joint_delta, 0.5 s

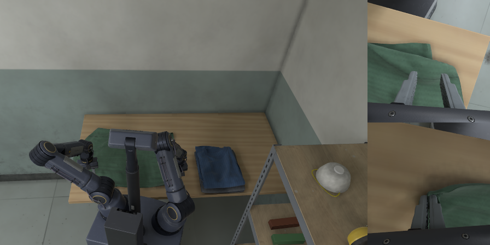R joints -54 55 -54 117 41 35 -55, 390 -123 48, 0 0 -100, -54 84 0, 2. L joints 99 26 74 128 128 -60 -144, 237 369 90, -16 -7 -98, -45 89 1, 36. Torso joints 518. Base. Camera -716 -264 1603, 71 9 -70, 20 -98 8

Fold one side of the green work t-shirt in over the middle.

R500509498494507505521498 L501503489575475535559500
